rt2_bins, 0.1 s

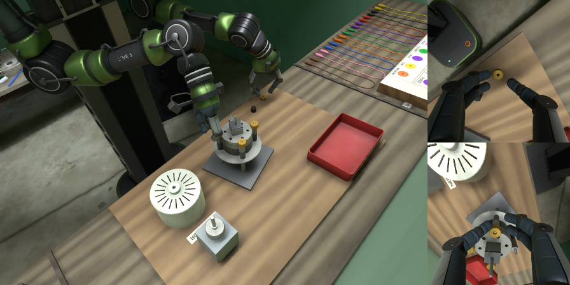R 458 25 162, 0 0 -100, -95 31 0, 21, tips 0 -20 145, 12 18 146, -12 19 146. L 375 344 54, -2 -2 -100, 67 74 -3, 28, tips 0 23 145, 12 -22 147, -12 -22 147. Base. Camera 841 -254 658, -53 39 -75, 69 72 -11

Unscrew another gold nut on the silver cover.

0 131 136 128 128 128 128 212 128 128 128 128 128 128 128 128 128 128 128 128 128 128 128 198 128 128 128 128 128 128 128 128 128 128 128 128
